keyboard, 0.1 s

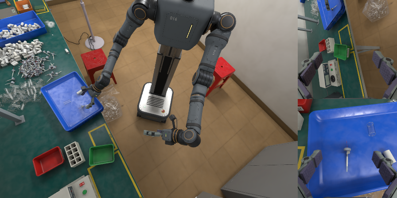R -378 916 426, -67 64 -38, -49 0 87, 106. L 80 747 179, -72 65 26, 69 69 22, 106. Camera 1038, 8 89 45, 100 -9 0

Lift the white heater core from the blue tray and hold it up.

R> f7 w1 x40
